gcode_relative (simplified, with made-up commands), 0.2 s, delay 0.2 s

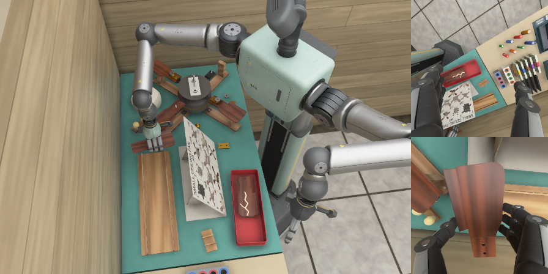R 456 -334 154, 0 -3 -100, 45 89 -3, 79, tips 0 -49 145, 23 48 146, 0 48 147, -23 42 147. L 407 381 442, 0 0 -100, 94 35 0, 126, tips 0 76 145, 23 -74 147, 0 -74 147, -23 -74 147. Base. Camera 915 502 1565, -38 -41 -83, -72 69 0

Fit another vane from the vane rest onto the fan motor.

T1 G91 G1 X-13.5 Y-19.2 Z36.6 A-0.3 B0.3 C15.9 S64.1
